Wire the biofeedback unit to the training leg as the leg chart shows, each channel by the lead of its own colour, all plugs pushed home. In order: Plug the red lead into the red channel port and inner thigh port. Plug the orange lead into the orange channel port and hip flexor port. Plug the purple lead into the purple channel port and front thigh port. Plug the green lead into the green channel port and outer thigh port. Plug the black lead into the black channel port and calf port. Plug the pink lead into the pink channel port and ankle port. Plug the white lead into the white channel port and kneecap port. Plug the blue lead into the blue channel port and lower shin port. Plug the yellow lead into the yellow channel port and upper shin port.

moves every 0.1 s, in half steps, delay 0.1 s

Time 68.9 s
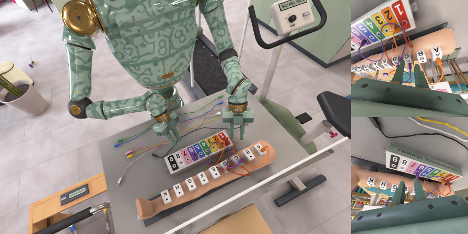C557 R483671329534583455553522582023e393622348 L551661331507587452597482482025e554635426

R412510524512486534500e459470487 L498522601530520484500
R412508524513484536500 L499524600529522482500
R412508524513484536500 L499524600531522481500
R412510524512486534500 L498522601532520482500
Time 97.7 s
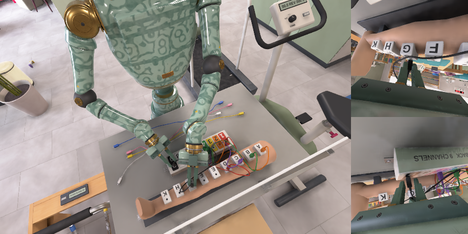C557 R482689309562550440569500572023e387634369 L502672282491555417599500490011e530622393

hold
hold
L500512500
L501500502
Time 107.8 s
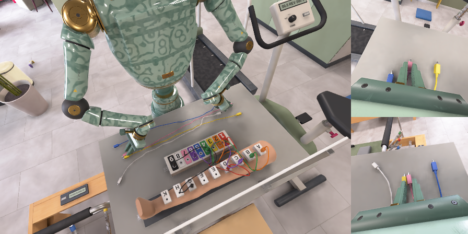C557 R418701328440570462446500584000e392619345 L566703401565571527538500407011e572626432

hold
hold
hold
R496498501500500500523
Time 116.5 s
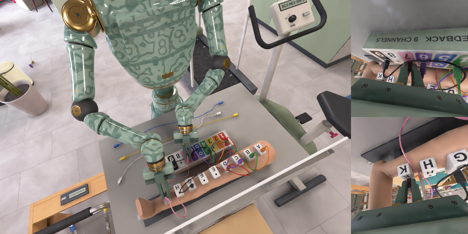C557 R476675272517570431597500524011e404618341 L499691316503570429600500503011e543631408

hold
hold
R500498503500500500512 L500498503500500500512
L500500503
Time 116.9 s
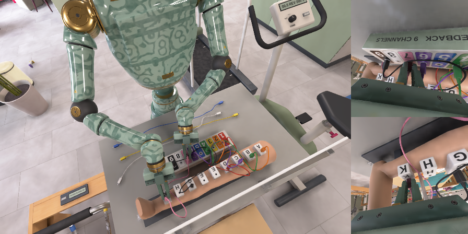C557 R476675272517571431597500524022e404618341 L499691316503571429600500503016e543631407

R500500503
hold
R500500500501500502500 L500498500
R498492501501496504500 L498490501502502499500
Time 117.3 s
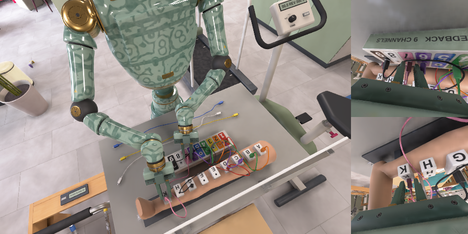C557 R476675272517571431597500524023e404618341 L499691316503571429600500503023e543631408

R498484504501492507500 L500482503505504496500
R497478505501484514500 L499474506511508491503
R495476507503478523500 L498470507516514488500
R495474509502474529500e491470479 L497464510517516486500
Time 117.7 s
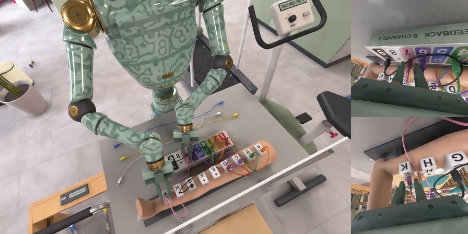C557 R475672273517573433594508532023e402615338 L499686317502574433600495499026e545629405

R490472513502474529500 L498460514519516485500
R482472516502474529500 L502456522519516485500
R476474519502474529500 L505456529517516486500e523482487
R469478519503474526500 L514462537517516486500
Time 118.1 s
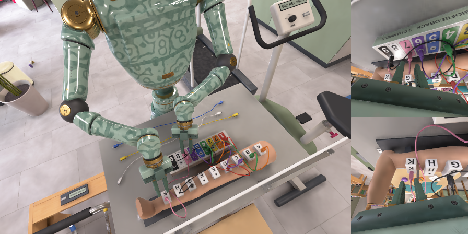C557 R472665276513577438580529552023e398609335 L499676321503583444598485484026e549625402

R460486521503474526500 L523470543519516485500
R456494522502474529500 L526482546519514485500
R456502522502474529500 L530492548519514485500
R456508519504474528500 L533500548519516488500
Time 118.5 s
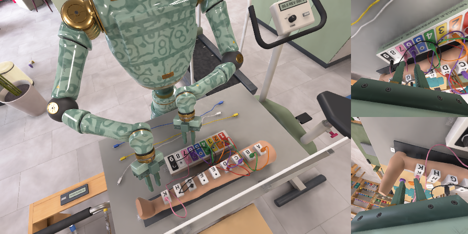C557 R463664281509580441561542567023e391605334 L504672331507589455593478470026e555623403

R455510517504474528500 L534504547519516488500
R455512517501474527500 L535506548519514485500
R456512519501474527500 L533506548518514484500
R456514519502474529500 L533506548519514485500
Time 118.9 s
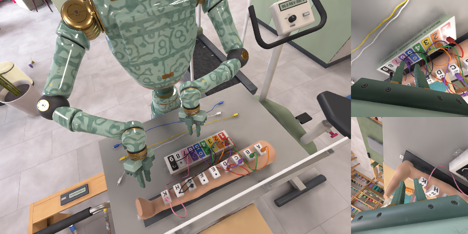C557 R455666284504582443540551576023e385602335 L511673340510593465588475459026e560622406

R456512519504474528500 L534506550519516485500
R455512517504476528500 L534506550519516485500
R457512516501474527500 L534506547517514486500
R455514517501474527500 L533506548517514486500
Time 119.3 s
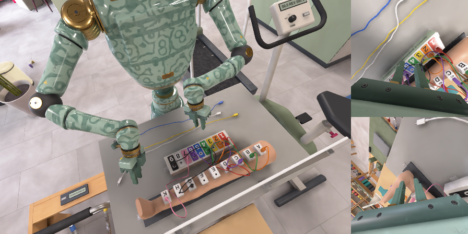C557 R444669288497583445510555583023e380600336 L518674351518596477578472444026e565620409

R456512519501474527500 L533506548519516485500
R456512519502474529500e482486504 L533506548519516485500
R455512517502474529500e482486504 L534506547519514485500
R455512517504474528500e482490506 L534506547519514485500
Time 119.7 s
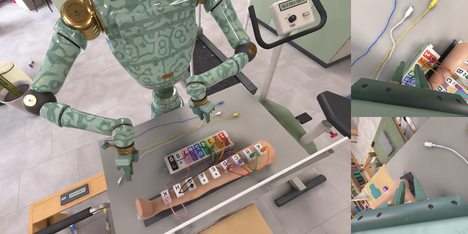C557 R436671291491583445486554583023e375597338 L524675360524596487569473433026e569619412

R456514519503476526500e483494508 L533506548517514486500
R458516518501474527500 L533506548517516486500
R458520518502474529500 L533506548520516487500
R461524515502474529500 L533508548520514487500
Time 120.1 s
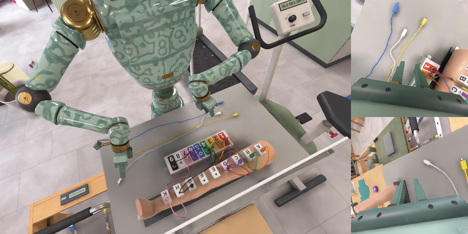C557 R425675295485581444456546578023e372596339 L532677372534594497557477421026e573617414

R466528514501474527500 L531512547519514485500
R468534515503474526500 L530520545517516486500
R473538511504476528500 L528528539517516486500
R483540508502474529500 L523538533519514485500
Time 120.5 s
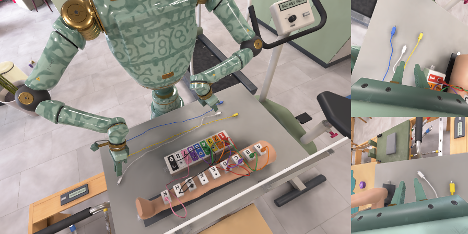C557 R418682298479579442434533568023e372598341 L539681381544590505545483412026e575617417

R489540506501474527500 L516544523517514486500
R492536503501474527500 L510544515517516486500
R497532502503474526500 L506542511517516486500
R498528501503474526500 L502536503517516486500
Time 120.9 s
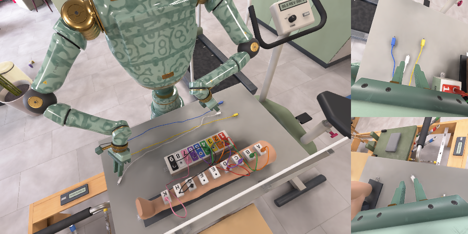C557 R417690299476575438419519555023e376603340 L541689385552584511535490407026e570621416

R498524501503474526500 L501532502517514486500
R500520500501478524500 L500526500514512489500
R498518501502484519500 L498522501511510491500
R501510502500492510500 L498512501
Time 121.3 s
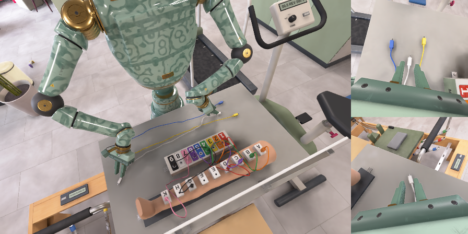C557 R417695299473571435408501539023e380606340 L542696385562577515524500403026e563624413

L498504501502502499500
hold
L500498500
R499502498 L503500500
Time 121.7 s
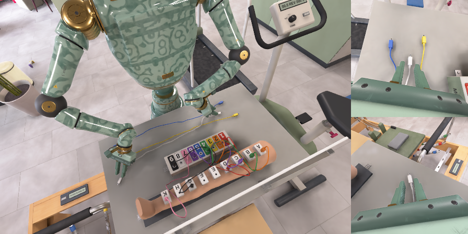C557 R417696299473571435408500538023e381606340 L542697385562577515523500403026e563625413

R493512488500498500500 L517512502
R489522476500496500500e511498494 L529524508
R491526479 L525528506
R496524488500496500500 L515526503
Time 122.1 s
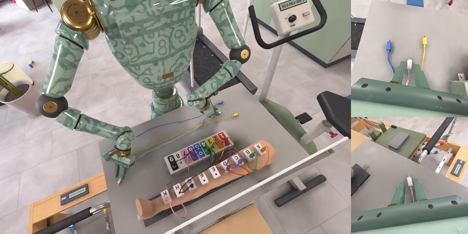C557 R415701295474571434407500536023e383606339 L546702386562577515523500403026e564625415

R498516497 L504516502
R497504500
L500500500
R500498500500500500477 L500500500498500501474
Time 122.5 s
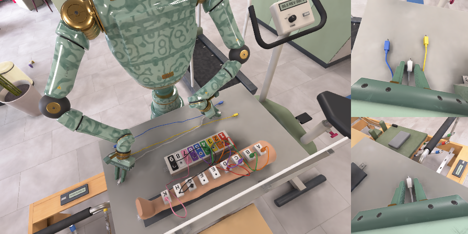C557 R414702294475571434406500535021e383607339 L547703386562577515523500403026e563625415

hold
hold
hold
R500500503
hold
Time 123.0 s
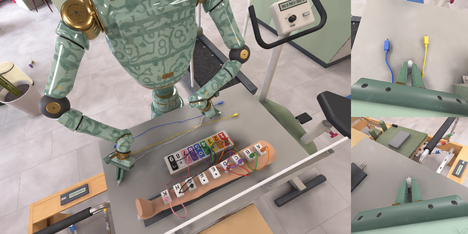C557 R415702294475571434406500535011e383607339 L547703386562577515523500403011e564625415

hold
hold
R500486503501506494500 L498482501497498502500
R501470504501510489500 L494464499494494505500
R505456506502516480500 L492450496486488508500
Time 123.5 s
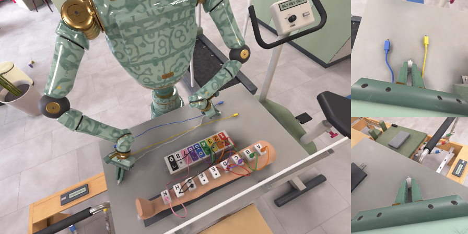C557 R415700295475571435407502538011e381605339 L546701386561578514524498403011e566624416

R508448507503522475500 L491442492481484512500
R513438507505524473500 L489430483480484516500
R521430511506524472500 L489422473480484516500
R531428511505526471500 L489422463480482516500
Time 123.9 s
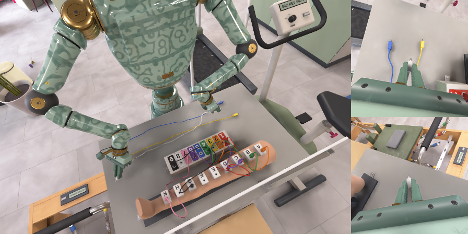C557 R418686297480579442418519554011e373598340 L544685382550586508537487408011e574618417

R539432510503526472500 L490426455480482516500
R545436508503524472500e495474491 L492430448480482516500
R549438507505524473500 L494432444478482514500
R553440509506526472500 L491434441478482514500
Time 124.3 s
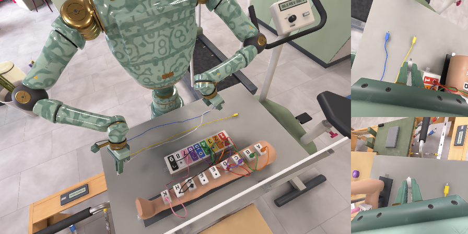C557 R426674299486583446433531567011e371593338 L542672373540592501549479415011e579611414

R556440510505526471500 L491434441480484516500
R555442508503524472500 L490434442480484516500
R555442508503524472500 L491434443480484516500
R559446510505524471500 L491436441477482516500
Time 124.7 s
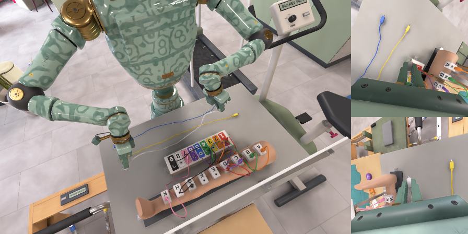C557 R437661301494587451454541579011e373590336 L540658360530595491562473426011e581605410

R561450510505524471500 L490438439477482516500
R565456512505524473500 L489442435480484516500
R570464514505524473500 L488448430480484516500
R574472516505524471500 L486456424477482516500e483502478
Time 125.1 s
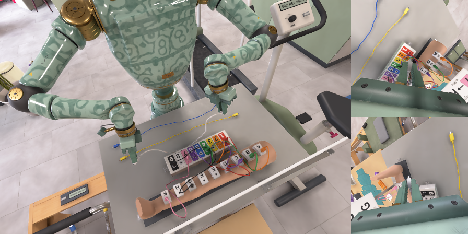C557 R453650304505589455482545587011e379590332 L538644344520595478575471441011e580601406

R575478518505526471500 L484466421477482516500
R578484518505526471500 L483476420478484517500
R579488519503524472500e549512485 L483482417477484516500
R579490519503524472500 L482486415477482516500
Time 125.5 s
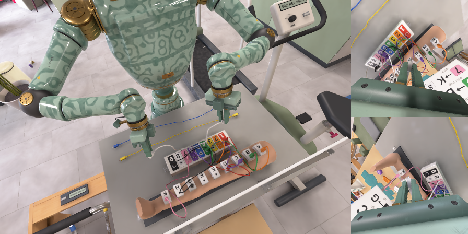C557 R467647307514589456505543590011e389593329 L535638329513593467584472454011e574602400

R578494518505524471500 L480488414477484516500
R573508519505524471500 L480488414477484516500
R566526517502524470500 L482490415477484516500
R550548512502524470500 L481500418477482516500
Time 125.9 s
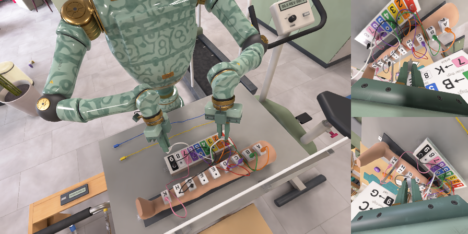C557 R484647311524586456530537588011e399599329 L531636311508588453592476470011e566604394

R530568509505524471500 L481516421477482516500
R512578506505524471500 L483542437477482516500
R501580502504524469500 L489566457477484516500
R498578501502524470500 L497580480477484516500
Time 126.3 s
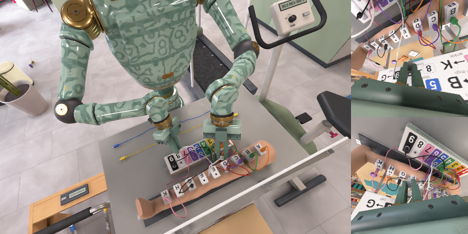C557 R490662312534582453553525581011e399611336 L528642295505580441598484486011e559609392

R498574501503526472500e487542535 L499584493478482514500
R498566501503526472500 L500578500478482514500
R497556500503524472500 L498568504478484514500
R496544501503520475500 L499554506481486512500
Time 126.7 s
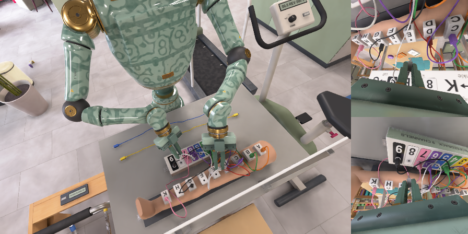C557 R490678312542574448573507568011e397620343 L528660293505569428600495502011e555619399

R497534502502516480500 L498542504486490511500
R498520501 L498524501492494506500
R497508500
hold
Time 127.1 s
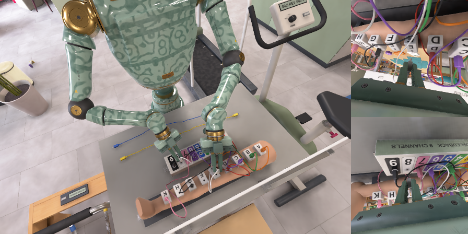C557 R490683312544571445578500563011e396623347 L528665293505564424600500507011e553623402

hold
R498512501 L500516503
R500524503 L500530503
R501526502 L500530503
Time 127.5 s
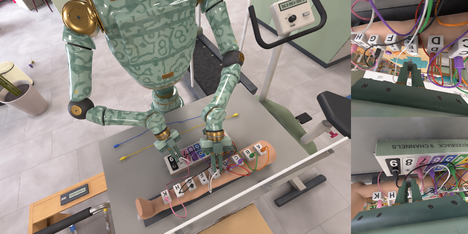C557 R489686312544571445578500563011e397624348 L528669294505565424600500507011e552623402

R501518502 L500518500
R500516500 L500514500
R498516501 L500516500
R498518501
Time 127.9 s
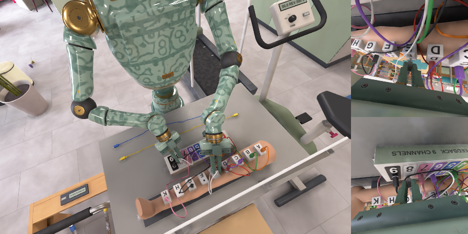C557 R490688312545570444577500563011e398625349 L528671294505564423600500507011e551624402

hold
hold
R500506500
R500496500e500492490
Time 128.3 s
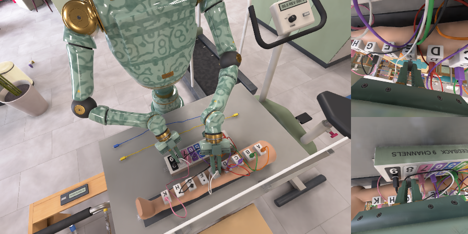C557 R489688312545570444578501563011e397625349 L528671294505563423600500507011e551624402

R500494500e498492491 L500524500e498496494
R498496501e498496497 L500536500
R498506501 L501536502
R498518497
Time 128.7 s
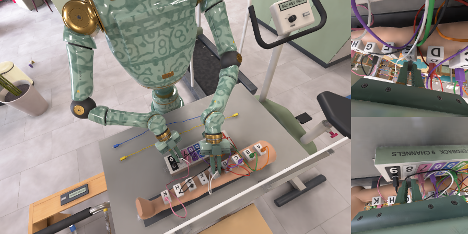C557 R489687313544571445577500563011e397624348 L528673294505562422600500507011e551624402

R499518496
hold
hold
R499512498 L500520500
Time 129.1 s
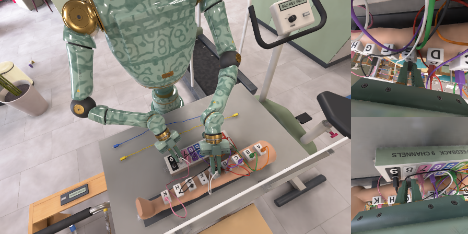C557 R489688313545569444577500563011e397625349 L528673294505562422600500507011e551624402

R501508502 L500512500
R500508503
hold
R501510502
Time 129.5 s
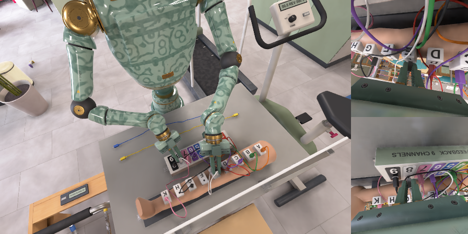C557 R489688313545570444578501563011e397625349 L528673294505563423600500507011e551624402

hold
hold
R498512501 L500510500
R498518501 L501504502
R500522503 L500500503
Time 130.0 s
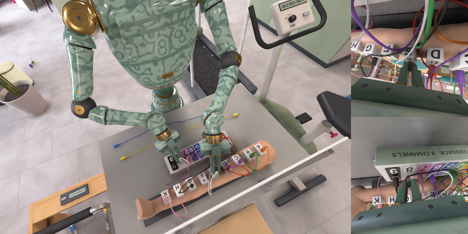C557 R489688313545569444578501563011e397625349 L528673294505564423600500507011e551624402

L500498503
hold
hold
R501526504 L500500503500500500512
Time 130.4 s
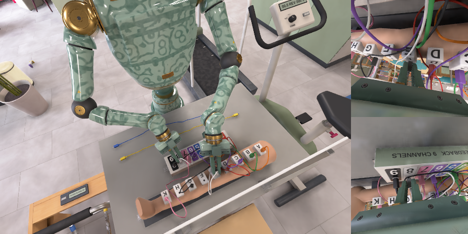C557 R489689313545569444578501563011e397625350 L528673294505564423600500507011e551624402

R500536503
R500536503
hold
hold
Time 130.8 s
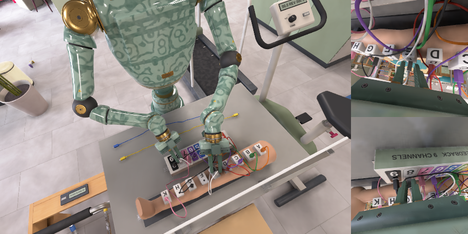C557 R489689313545568443578501563011e398626350 L527673294505564423600500507023e551624402

hold
hold
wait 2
L502502493
hold
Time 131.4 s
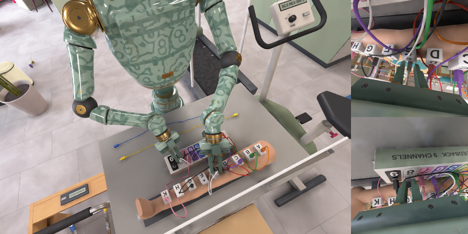C557 R489689313545568443578501563011e398626350 L527673294505564423600500507023e551624402

L502504493
hold
hold
R501532502508500504500
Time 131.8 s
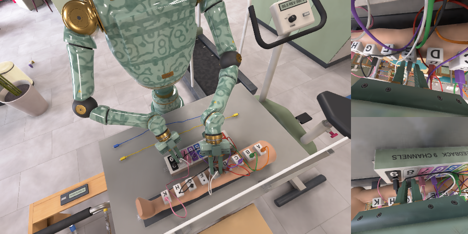C557 R489690313545568443578501563011e398626350 L528673294505564423600500507023e551624402

R501534502
hold
R501534502
hold
hold
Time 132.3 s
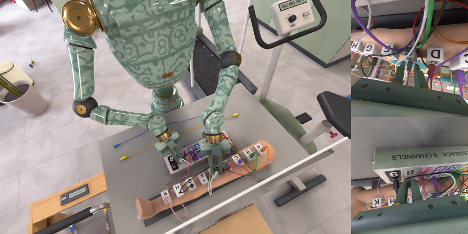C557 R489690313545568442578501563012e398626350 L528673294505564423600500507023e551624402

hold
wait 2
R501508502
R500486503e498486484
R500478503
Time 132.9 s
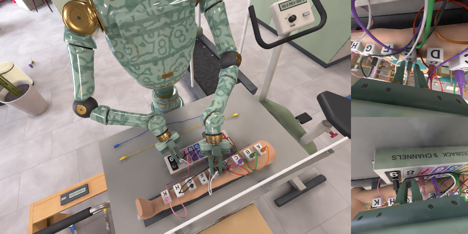C557 R489690312544571445578501563011e398625349 L528674293505564423600500507023e551624402

R501474507
R500478526
R498486537
R507498505
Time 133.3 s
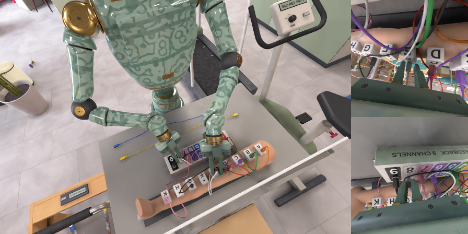C557 R490687315544571445578500563011e397625350 L528673293505564423600500507023e551623402

R517502451
R512502447
R494500482
R472498529e472498507
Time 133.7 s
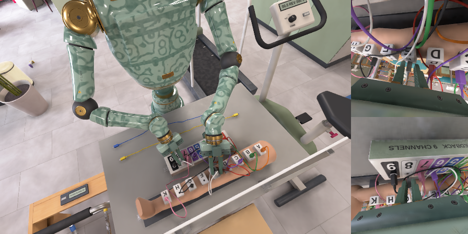C557 R491687309544571445578500563011e399624347 L528674293505564423600500507023e551624402

R465498556e462504517
R487500528
R516500488
R521500478
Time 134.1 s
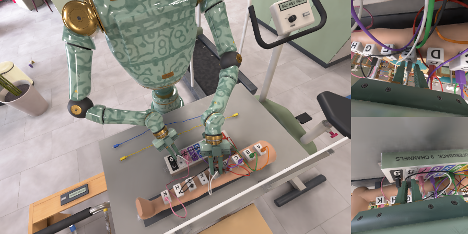C557 R487687315544571445578500563011e396624349 L528673293505564423600500507023e551624402

R509502493
R501510502
R498516501
R498514501
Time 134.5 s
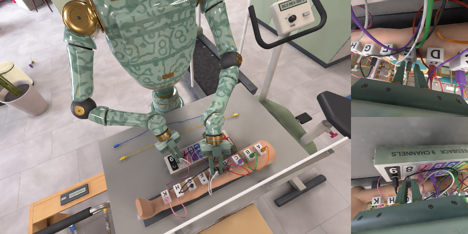C557 R490688313545570445578500563011e398625349 L528673293505564423600500507023e551624402

hold
hold
hold
R500526500
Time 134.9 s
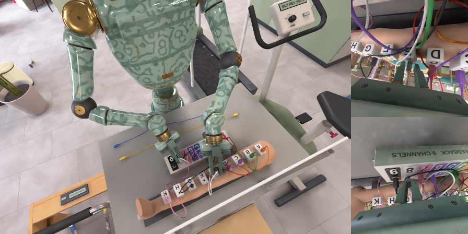C557 R489688313545570444578501563011e398625349 L528673293505564423600500507023e551624402

R500538500
R501536502
hold
L502502496
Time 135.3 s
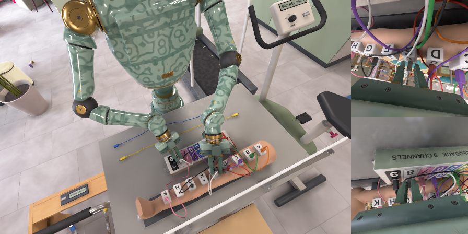C557 R489690312545568443578501563011e398626350 L527673294505564423600500507023e551624402

hold
hold
hold
R500514500
R498502501
